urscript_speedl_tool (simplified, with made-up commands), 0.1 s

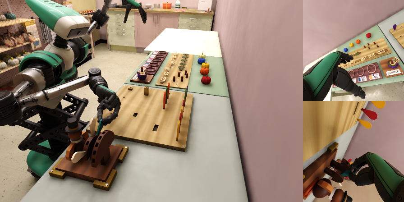R -159 398 528, -18 23 -96, 98 6 -17, 1, tips 15 39 124, 24 56 125, 6 54 125, -10 43 56, -22 42 51. L -98 190 1247, 0 100 0, -100 0 -1, 96, tips 15 12 123, 21 -106 124, 4 -106 125, -13 -107 122, -28 -104 102. Base. Camera 502, 1 52 86, 100 -2 0

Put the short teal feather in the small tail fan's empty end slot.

right: speedl(in_tool([-0.005, 0.001, 0.006, -0.02, 0.08, 0.02]), a=5)
right: rq_move(255)
right: set_thumb([0.000, 0.000, 0.000])
right: set_index([0.000, 0.000, 0.000])
right: set_middle([0.000, 0.000, 0.000])
right: set_ring([0.000, 0.000, 0.000])
right: set_little([0.000, 0.000, 0.000])
left: speedl(in_tool([0.000, 0.000, 0.000, 0.00, 0.00, 0.00]), a=5)
left: rq_move(0)
left: set_thumb([0.000, 0.000, 0.000])
left: set_index([0.000, 0.000, 0.000])
left: set_middle([0.000, 0.000, 0.000])
left: set_ring([0.000, 0.000, 0.000])
left: set_little([0.000, 0.000, 0.000])
set_base([0.000, 0.000, 0.00])
